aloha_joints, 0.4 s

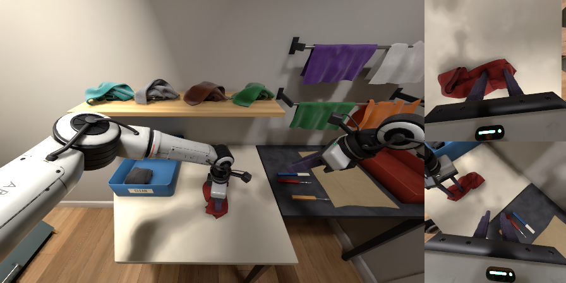R joints 95 77 -95 114 -88 57 -2, 496 -290 201, 41 33 -85, 62 -79 -1, 30. L joints 92 -1 -120 75 -81 61 -26, 468 -29 23, 3 0 -100, -99 15 -3, 46. Torso joints 394. Base. Head 0 38. Camera 156 0 576, 79 0 -61, 0 -100 0
[1.610, -0.015, -2.096, 1.304, -1.408, 1.065, -0.446, 0.36, 1.654, 1.347, -1.658, 1.990, -1.533, 1.003, -0.029, 0.23, 0.394, 0.000, 0.000, 0.000, -0.002, 0.659]

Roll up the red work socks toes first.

[1.596, -0.019, -2.098, 1.287, -1.405, 1.065, -0.458, 0.36, 1.654, 1.347, -1.657, 1.989, -1.533, 1.003, -0.029, 0.23, 0.394, 0.000, 0.000, 0.000, -0.003, 0.659]
